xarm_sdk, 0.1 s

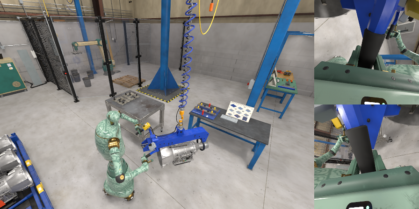R 384 -205 213, 21 94 -27, 47 -34 -82, 33. L 390 212 211, 18 -90 -40, -44 -43 79, 33. Base. Camera 201 -1331 1616, 24 83 -50, 96 -28 0
right.set_servo_cartesian([383.7, -204.9, 212.6, -108.3, -30.5, -2.9])
right.set_gripper_position(259)
left.set_servo_cartesian([390.3, 211.8, 210.8, 116.9, -28.4, -2.3])
left.set_gripper_position(255)
base.move(0.0, 0.0, 0.0)

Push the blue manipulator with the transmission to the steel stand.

right.set_servo_cartesian([388.3, -206.8, 208.7, -108.0, -30.4, -2.8])
right.set_gripper_position(3)
left.set_servo_cartesian([397.8, 211.2, 210.6, 117.3, -28.5, -2.4])
left.set_gripper_position(2)
base.move(4.2, -6.8, 0.5)
